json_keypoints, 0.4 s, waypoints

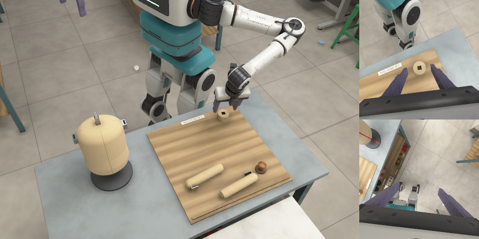R 411 -157 428, 0 0 -100, 0 -100 0, 128. L 134 423 82, -20 -28 -94, -81 58 0, 76. Base. Camera 946 953 1078, -47 -47 -75, -70 71 0
{"right": {"points": [411.3, -157.4, 548.4, 411.4, -83.5, 428.4, 411.4, -231.5, 428.4]}, "left": {"points": [157.3, 456.4, 195.0, 94.7, 450.7, 82.2, 172.4, 395.1, 82.3]}, "base": [0.0, 0.0, 0.000]}

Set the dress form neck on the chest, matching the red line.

{"left": {"points": [151.9, 449.3, 145.3, 89.6, 444.2, 32.2, 167.4, 388.6, 32.3]}, "base": [0.1, 0.0, 0.000]}
